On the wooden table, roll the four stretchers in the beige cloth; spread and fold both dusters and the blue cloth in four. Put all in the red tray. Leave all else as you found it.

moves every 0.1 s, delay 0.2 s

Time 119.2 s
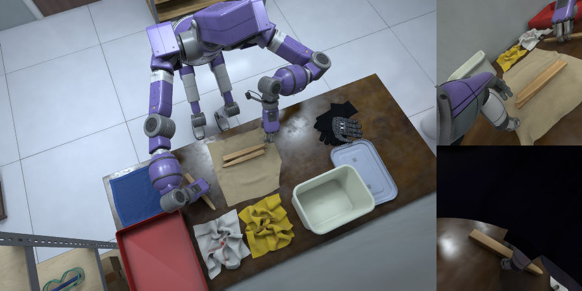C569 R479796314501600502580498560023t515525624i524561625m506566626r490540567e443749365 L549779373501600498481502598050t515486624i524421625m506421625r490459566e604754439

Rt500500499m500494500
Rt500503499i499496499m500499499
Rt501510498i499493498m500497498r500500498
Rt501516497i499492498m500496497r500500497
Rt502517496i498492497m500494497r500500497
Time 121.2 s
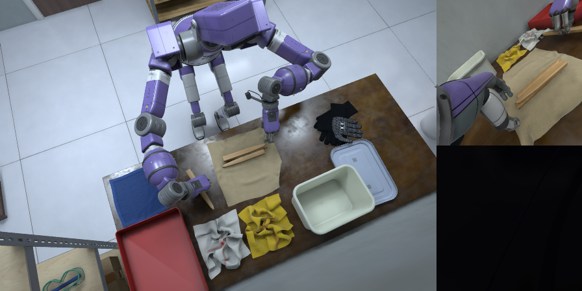C569 R481787316501600500589499545017t515527624i524558626m507560625r490542556e431751367 L550779373500600498481502598050t515486624i524421625m506421625r490459566e604754439

R509497508500517500500 L503500502
R510498509501517500500 L504500502
R511498510501517500500 L504500503
R512498511500516499500 L505500503
R513499511500516499500 L505500503
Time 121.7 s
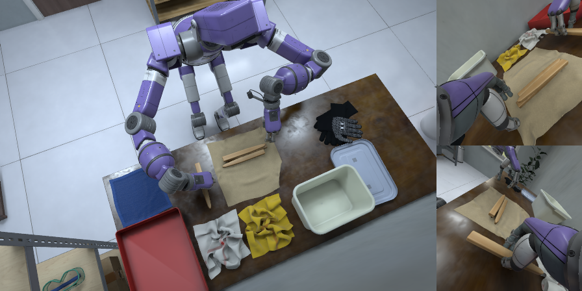C569 R485786321501600500599499516017t515527624i524558626m507560625r490542556e421756371 L551779373500600498482502598050t515486624i524421625m506421625r490459566e605754442

R515499512500516500500 L506500503500501500500
R516498512500516500500 L506500503
R517498513500517500500 L506500504
R517499513500517500500e493500503 L507500504
R518499514500517499500 L507500504
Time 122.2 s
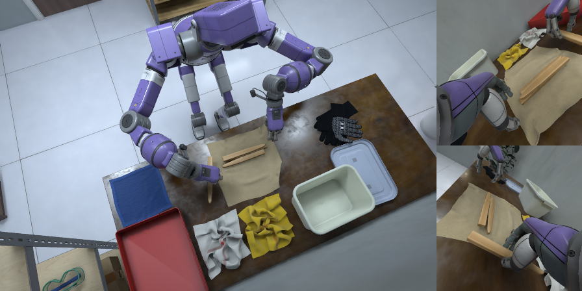C569 R493785327501600499599499487017t515527624i524558626m507560625r490542556e415759374 L554779375500600498483502598050t515486624i524421625m506421625r490459566e607753446

R518498514500516499500 L507500504
R519499514501516500500 L506500504
R520499514501517500500 L506500503500501500500
R520499514500517500500 L507500503
R520499514500517500500 L507500504
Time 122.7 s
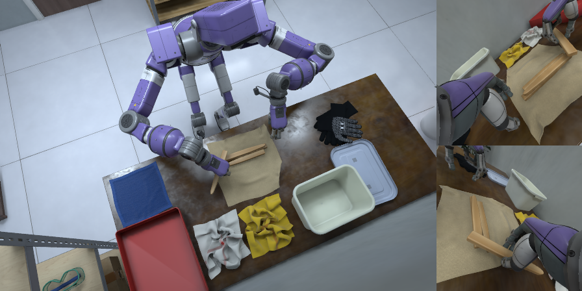C569 R504785335501600499589498455017t515527624i524558626m507560625r490542556e416759373 L558779377500600498483502599050t515486624i524421625m506421625r490459566e609752450

R520499513500516500500 L506499504
R520499512500516500500 L505500503
R520499513500517500500 L505500502
R520499512500517500500 L505500502
R521499512500517499500 L505500502
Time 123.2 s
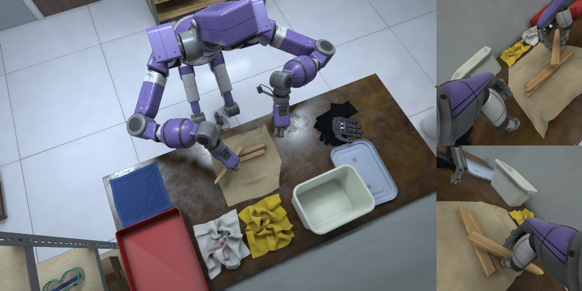C569 R514784342501600499572498431017t515527624i524558626m507560625r490542556e425761371 L561779379501600498483502599050t515486624i524421625m506421625r490459566e610752454

R520500511500517500500 L503500502500501500500
R519500510500516500500e528499495 L502500502
R519500510500516500500e529498496
R518500509500516500500 L502500501
R518503508500515500500
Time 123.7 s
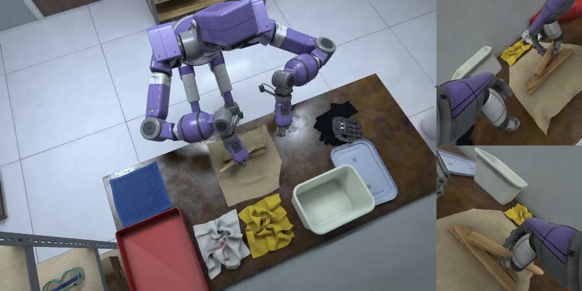C569 R524784347501600498551498414017t515527624i524558626m507560625r490542556e439762368 L562779380500600498484502599050t515486624i524421625m506421625r490459566e611751456

R518508507500512500500
R514511506500508500500
R507511503500505500500
R502508501
R500506500t503516496i498490497m499495498r499501500
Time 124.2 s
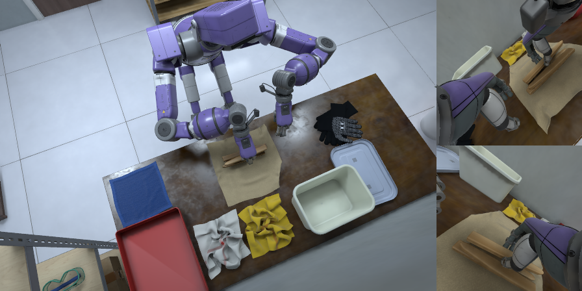C569 R531788350501600498533498406017t515527624i524558626m507560625r490542556e450764369 L563779380501600498484502599050t515486624i524421625m506421625r490459566e611751457

hold
R499503500500500501500
hold
R500503500
R500503500500500500500
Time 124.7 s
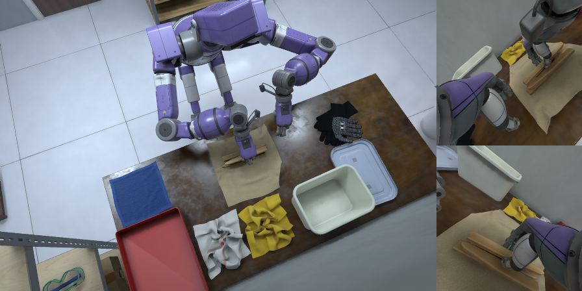C569 R531789350500600498533498406017t515527624i524559626m506560625r489543556e451764369 L563779380501600498484502599050t515486624i524421625m506421625r490459566e611751457

hold
hold
L500499500
hold
L500500500
hold
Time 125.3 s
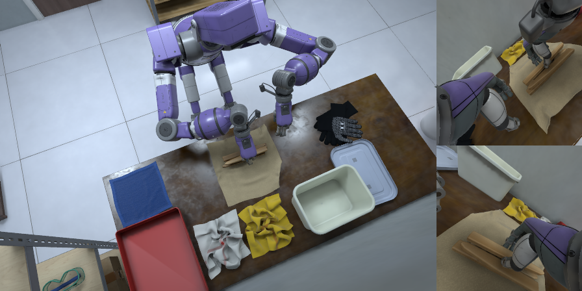C569 R531789350500600498533498405017t515527624i524559626m506560625r489543556e451764369 L563779380501600498484502599050t515486624i524421625m506421625r490459566e611751457

hold
R500501499
R500500499t502511497i498492497m500496499
Rt501504499i499497499m500499499
Rt500499500i500501500m500501500
Rt500499500i500501500
Rt500498500i500502500m500502500
